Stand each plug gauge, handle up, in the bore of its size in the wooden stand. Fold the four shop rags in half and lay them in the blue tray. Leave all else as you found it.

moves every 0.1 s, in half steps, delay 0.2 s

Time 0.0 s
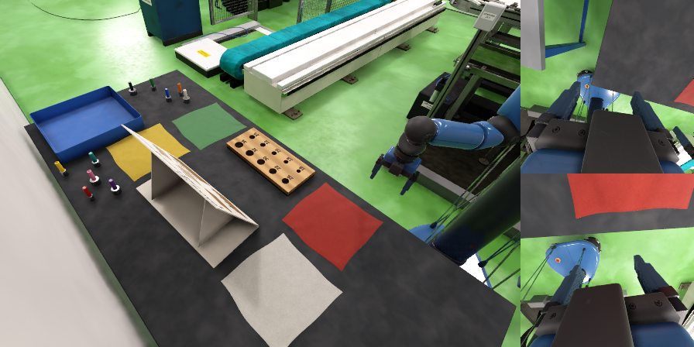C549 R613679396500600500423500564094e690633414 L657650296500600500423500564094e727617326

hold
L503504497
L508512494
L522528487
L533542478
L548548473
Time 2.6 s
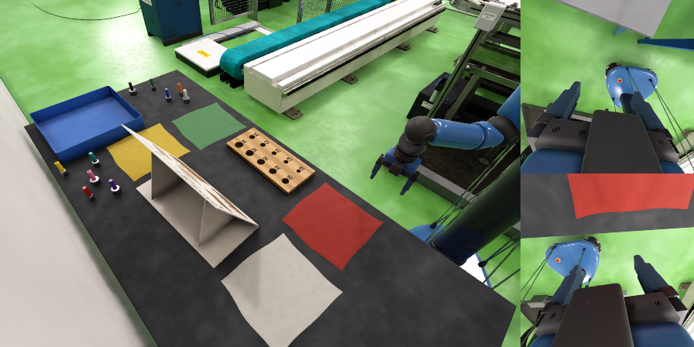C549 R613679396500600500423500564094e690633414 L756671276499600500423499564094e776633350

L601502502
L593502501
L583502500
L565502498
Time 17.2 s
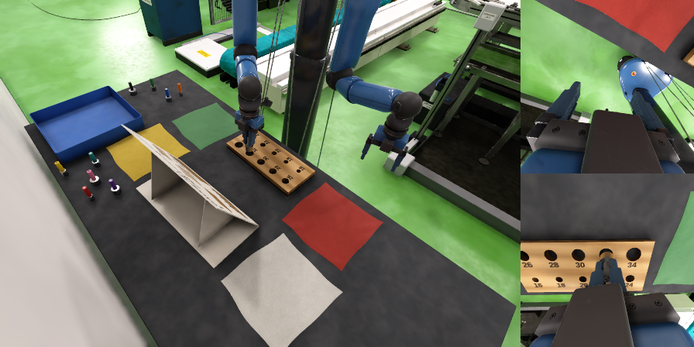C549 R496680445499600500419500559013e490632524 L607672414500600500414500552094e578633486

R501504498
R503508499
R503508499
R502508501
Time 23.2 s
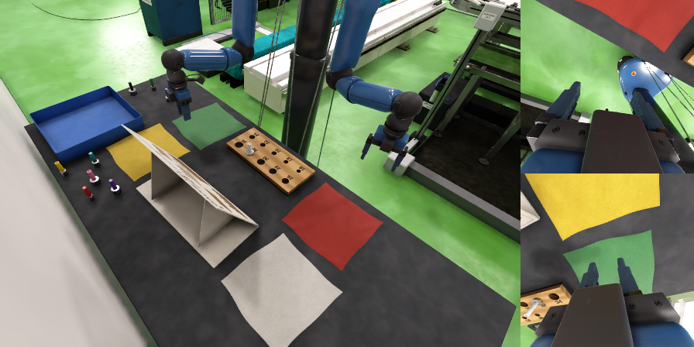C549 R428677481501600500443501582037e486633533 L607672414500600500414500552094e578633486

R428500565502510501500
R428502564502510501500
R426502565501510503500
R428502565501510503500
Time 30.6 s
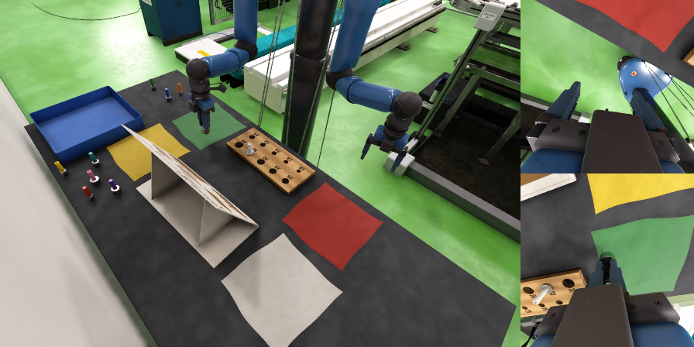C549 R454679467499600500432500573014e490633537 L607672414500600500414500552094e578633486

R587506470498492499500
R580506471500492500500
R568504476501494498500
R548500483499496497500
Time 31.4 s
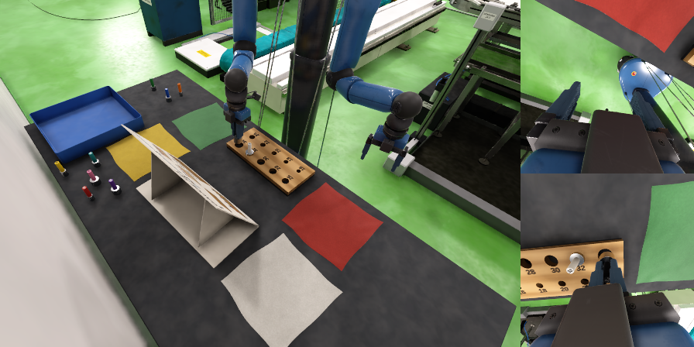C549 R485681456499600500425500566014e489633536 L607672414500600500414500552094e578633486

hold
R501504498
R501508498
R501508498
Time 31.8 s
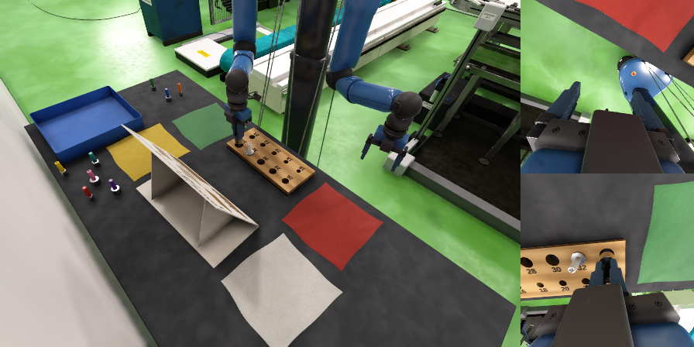C549 R485681456500600500425500566014e489633536 L607672414500600500414500552094e578633486

R501510498
R502508501
R502504501
R500504500
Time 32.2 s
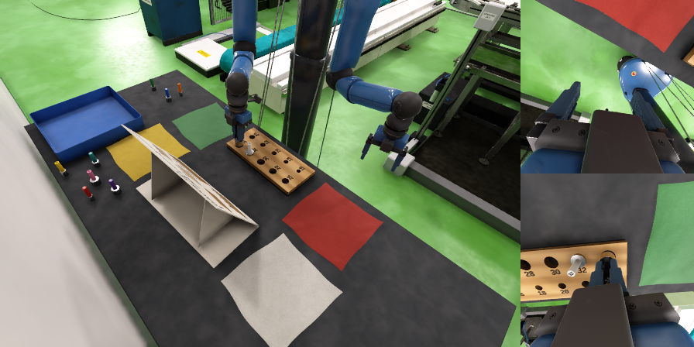C549 R485683456500600500425500566014e489633535 L607672414500600500414500552094e578633486

R500506500
R500506500
R500506500
R500498500
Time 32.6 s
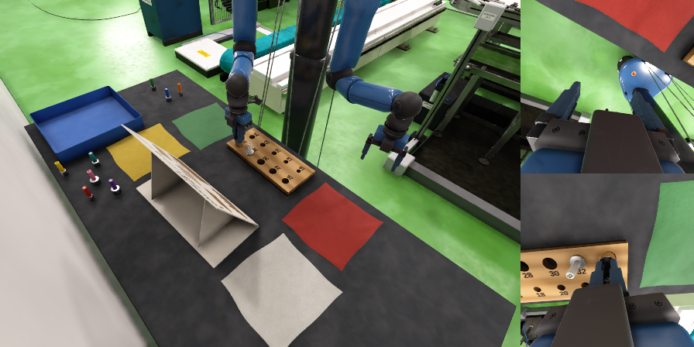C549 R485685456500600500425500566014e489633535 L607672414500600500414500552094e578633486

hold
hold
hold
hold
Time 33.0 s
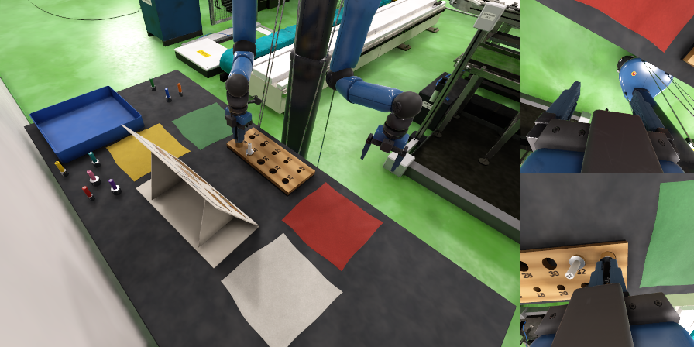C549 R485685456500600500425500566014e489633536 L607672414500600500414500552094e578633486

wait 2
R499498502
hold
R499498502
hold
R500502500
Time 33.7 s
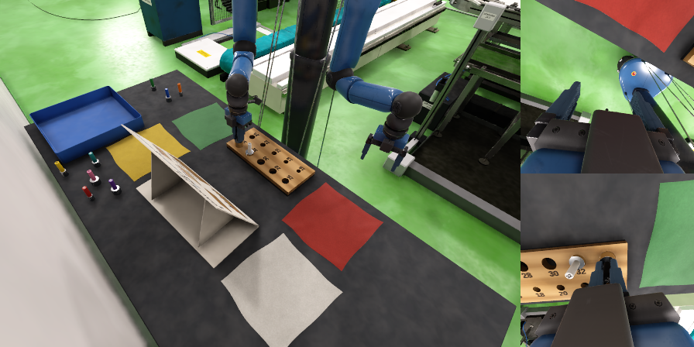C549 R485685456500600500425500566014e489633536 L607672414500600500414500552094e578633486

R500504500
R500506500
R502508501
R502510501
R500510500
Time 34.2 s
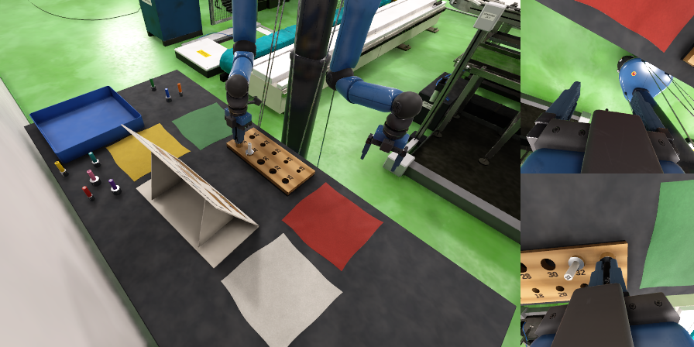C549 R485686456500600500425500566014e489633536 L607672414500600500414500552094e578633486

R499506502
R500504500
R500504500
R500504500
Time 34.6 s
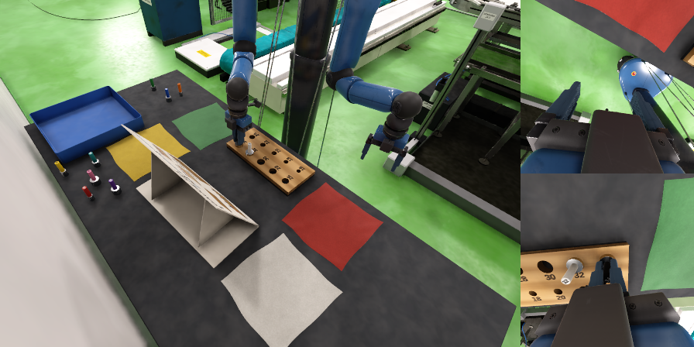C549 R485688456500600500425500566014e489633536 L607672414500600500414500552094e578633486

R500506500
R500498500
hold
hold
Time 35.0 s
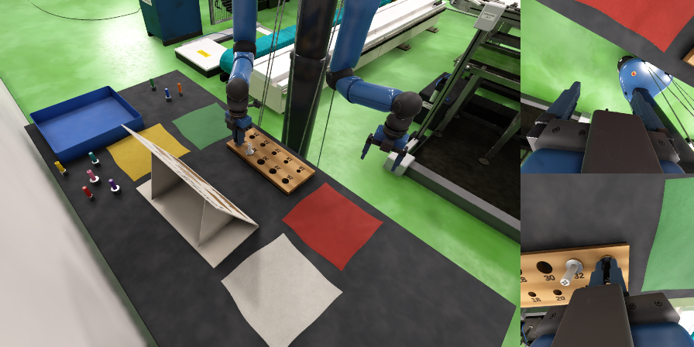C549 R485689456500600500425500566014e489633536 L607672414500600500414500552094e578633486

hold
hold
hold
R500500500500500500524
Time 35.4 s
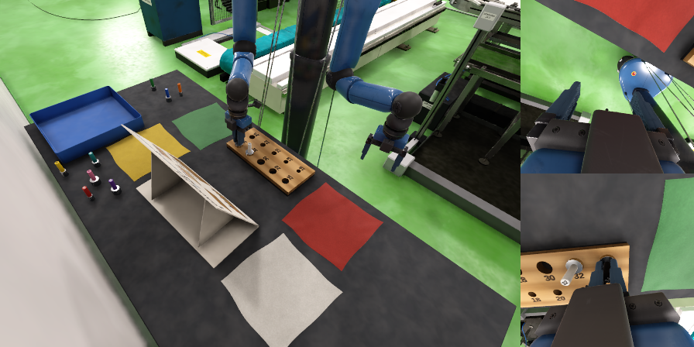C549 R485689456500600500425500566014e489633536 L607672414500600500414500552094e578633486

hold
hold
hold
hold
hold
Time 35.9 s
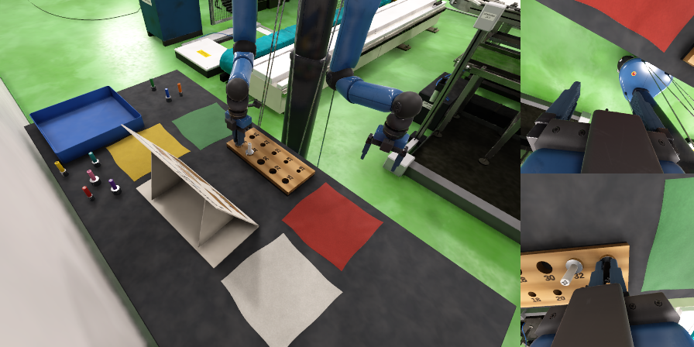C549 R485689456500600500425500566017e489633536 L607672414500600500414500552094e578633486

R499496502
R499482502
R500466500
R500450500
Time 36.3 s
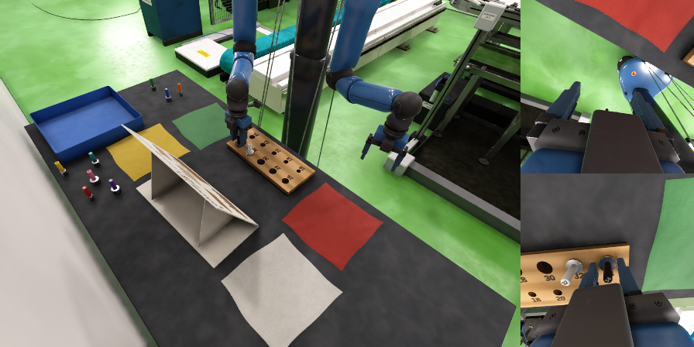C549 R485689456500600500425500566038e489633536 L607672414500600500414500552094e578633486

R502446501
R502466501
R500490500
hold
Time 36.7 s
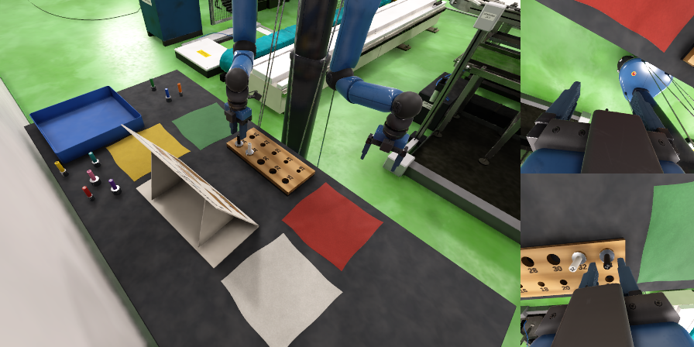C549 R485680456500600499425500566038e489633535 L607672414500600500414500552094e578633486

hold
R490500503500502500500
R476500506
R457500512501504498500
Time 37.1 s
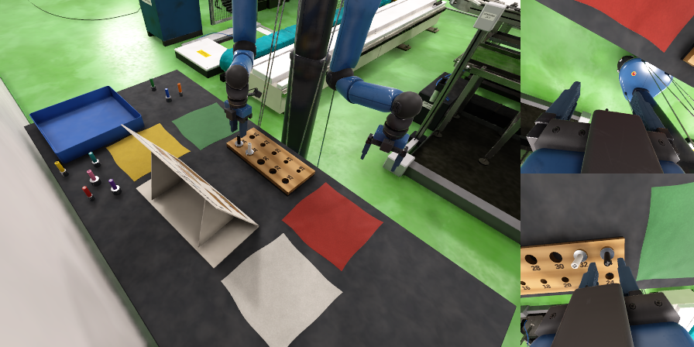C549 R485678456500600500425500566038e489633535 L607672414500600500414500552094e578633486

R436500518501508498500
R420500522500510500500
R412500526499510502500
R410500527501510503500
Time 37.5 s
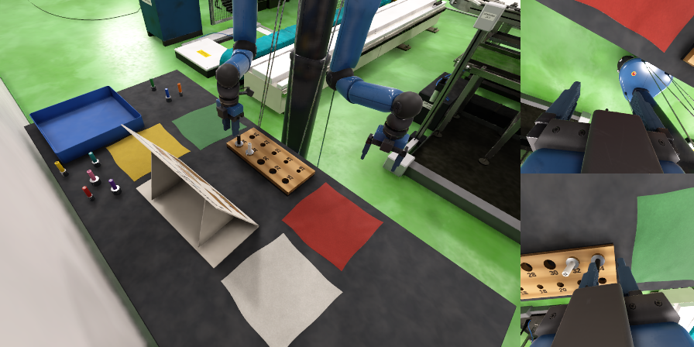C549 R476678458501600500427501569038e489633536 L607672414500600500414500552094e578633486

R408500531502512501500
R411500536502512501500
R415500542501512503500
R419498548499512502500
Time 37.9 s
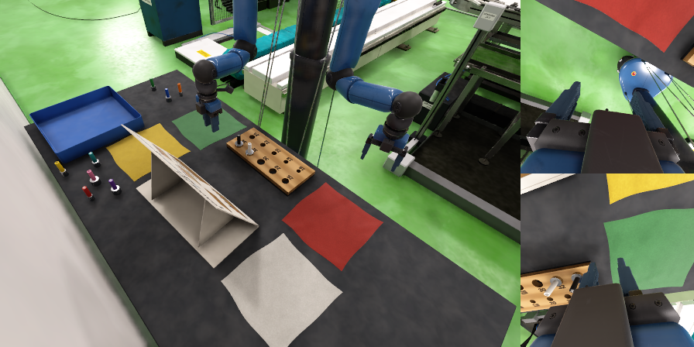C549 R456678465501600500433501575038e489633536 L607672414500600500414500552094e578633486

R423498555499512502500
R425500560501514503500
R428500564502514501500
R433500569502514501500
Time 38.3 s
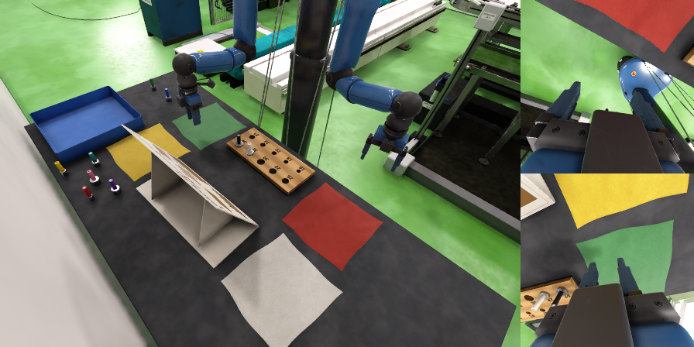C549 R438678475501600499440501580038e489633535 L607672414500600500414500552094e578633486

R438500573501514503500
R440500574501514503500
R443498577502514501500
R446498580502514501500
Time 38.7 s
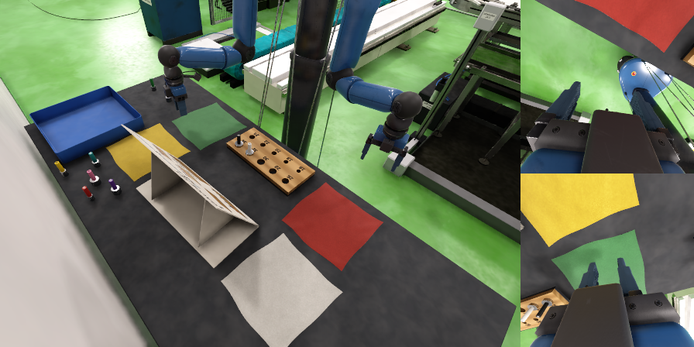C549 R423678490501600500450501586038e488633535 L607672414500600500414500552094e578633486

R448500581502512501500
R453500585502512501500
R456500586501510503500
R460502588502508501500
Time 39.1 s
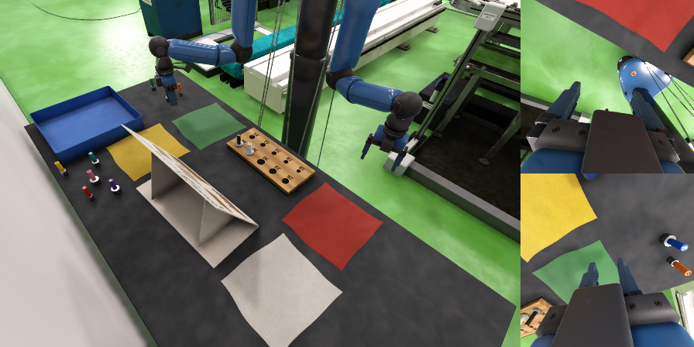C549 R411678507501600500459501591038e484633534 L607672414500600500414500552094e578633486

R463500586502508501500
R465500579502508501500
R471500568502506501500
R479500548
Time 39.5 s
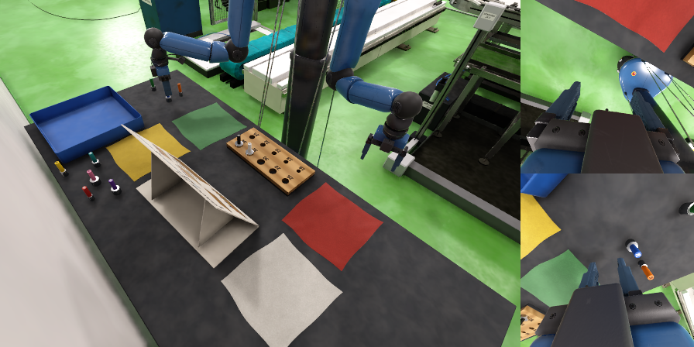C549 R402678526501600499465501594038e480633534 L607672414500600500414500552094e578633486

R487502529502502501500
R495510513
R499518504
R500528500
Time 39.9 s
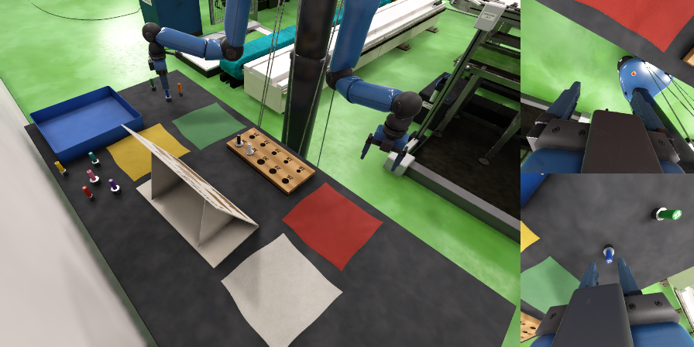C549 R397679538501600500468500595038e476632536 L607672414500600500414500552094e578633486

R500536500
R500538500
R500534500
R500526500
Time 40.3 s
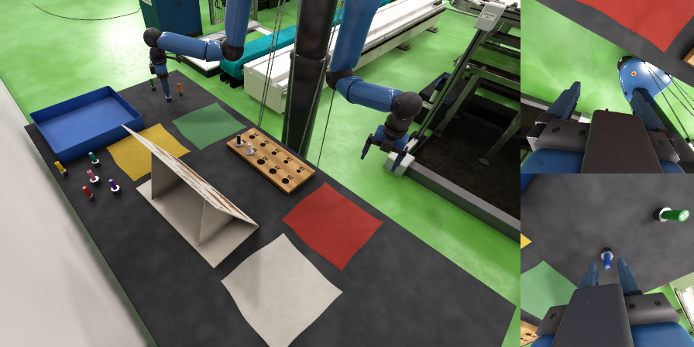C549 R397683538501600500468500595038e476632536 L607672414500600500414500552094e578633486

R500518500
R500510500
R500504500
R500502500
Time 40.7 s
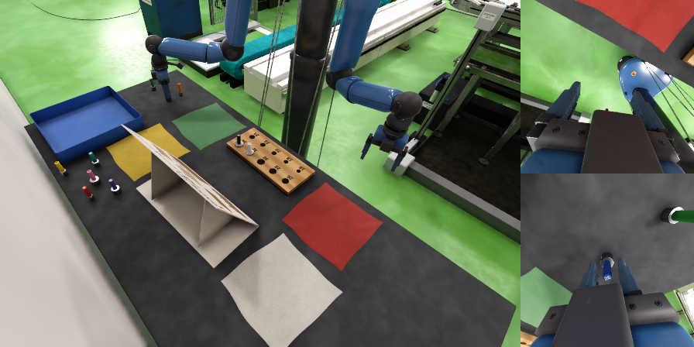C549 R397691538501600500468500595038e476632536 L607672414500600500414500552094e578633486

R500500500500500500462
hold
hold
hold
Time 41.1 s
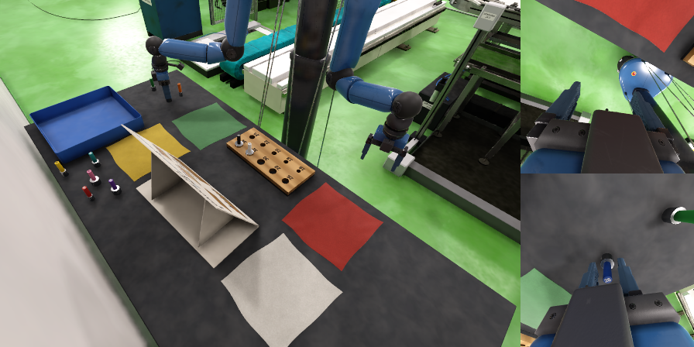C549 R397692538501600500468500595038e476632536 L607672414500600500414500552094e578633486

hold
hold
hold
hold
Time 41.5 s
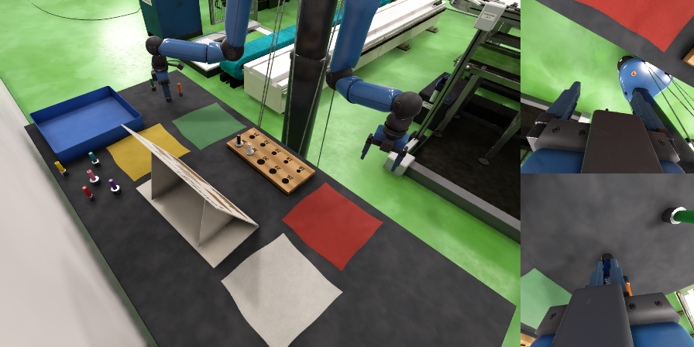C549 R397691538501600500468500595014e476632536 L607672414500600500414500552094e578633486

R502490501
R503476499
R502458494
R505446487500498500500
R517452466500496500500
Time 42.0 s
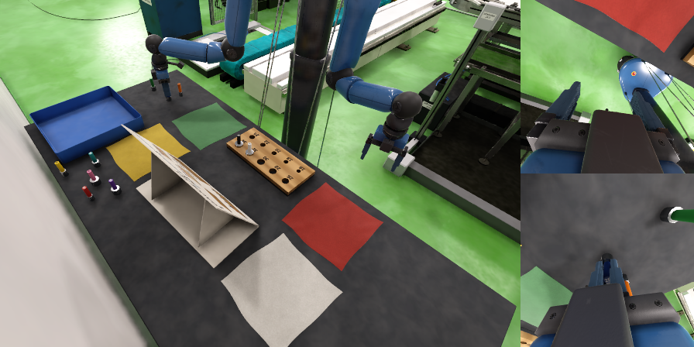C549 R397689538501600500468500595013e477632536 L607672414500600500414500552094e578633486

R527468442498494499500
R535482426498494499500
R539492414500492500500
R541498410500492500500
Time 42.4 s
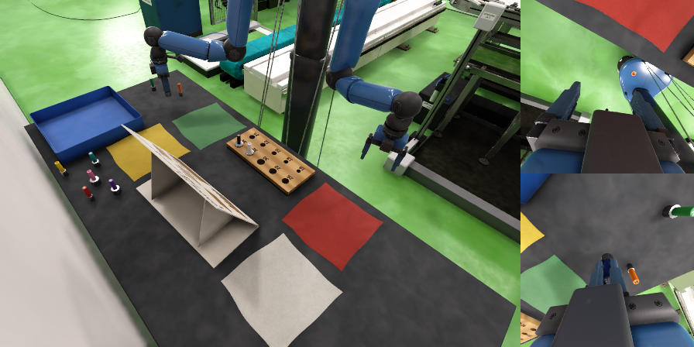C549 R400679530500600500466500594013e479632535 L607672414500600500414500552094e578633486

R541498410497492501500
R542498413497490501500
R546498414498490499500
R551498416498490499500
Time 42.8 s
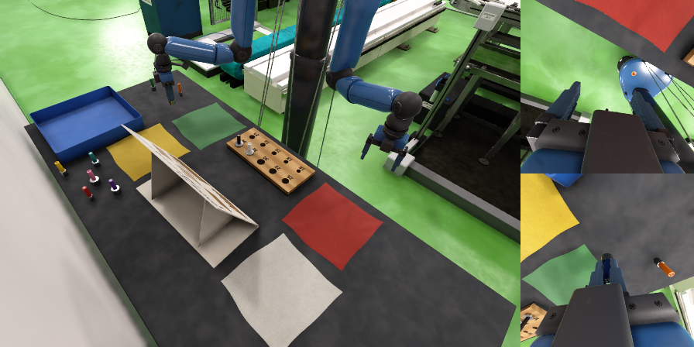C549 R409678511500600501460499592013e485633534 L607672414500600500414500552094e578633486

R555498418498488499500
R558498421498488499500
R560498422498488499500
R560498422498486499500
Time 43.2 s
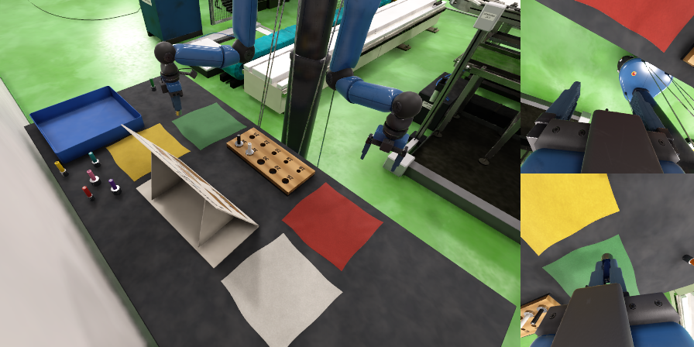C549 R419678495500600500454499589013e487633535 L607672414500600500414500552094e578633486

R558498421498486499500
R558498421498488499500
R561498420498488499500
R564500423499488497500
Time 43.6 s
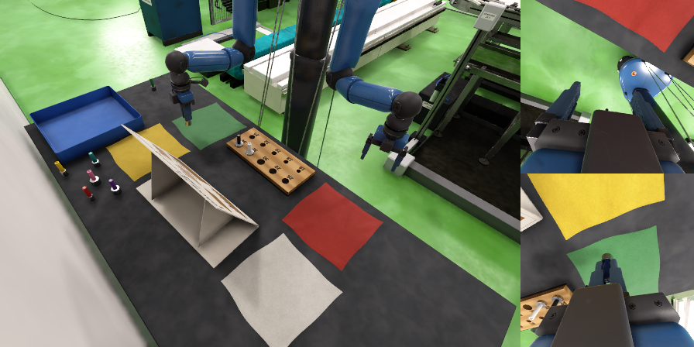C549 R434678475499600500444499583013e487633534 L607672414500600500414500552094e578633486

R565500426499488497500
R568498429498488499500
R571498432498490499500
R573500433500490500500
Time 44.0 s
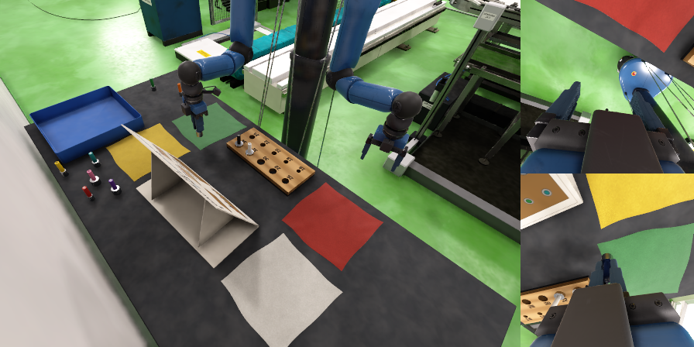C549 R448678459500600500437500577013e485633528 L607672414500600500414500552094e578633486

R571500432500490500500
R571498432498490499500
R574498431499490497500
R573498433499490497500
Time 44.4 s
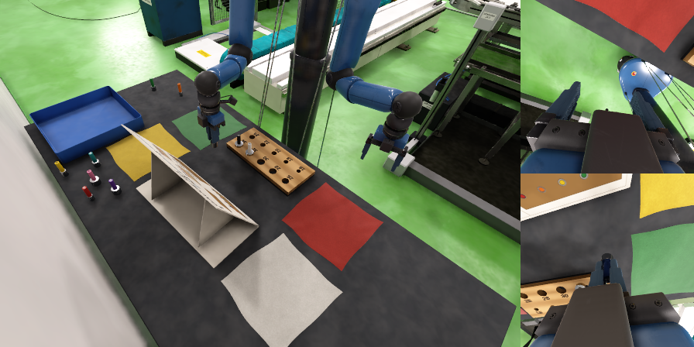C549 R464678444499600500431499572013e485632520 L607672414500600500414500552094e578633486

R573498433498488499500
R574498435498488499500
R575498440500490500500
R580500448500492500500
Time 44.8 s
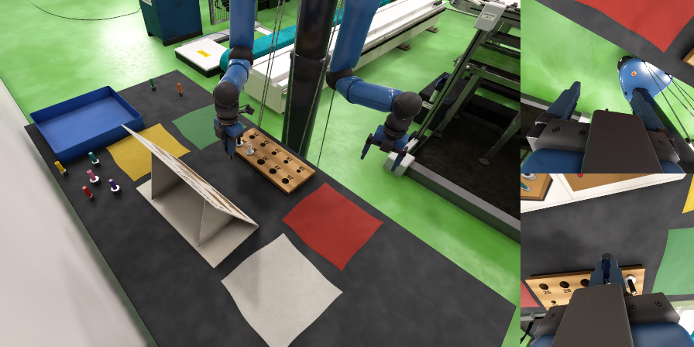C549 R481678429500600500425500566013e487629508 L607672414500600500414500552094e578633486

R587500459499492497500
R592500467499490497500
R592498474498490499500
R592498475500492500500
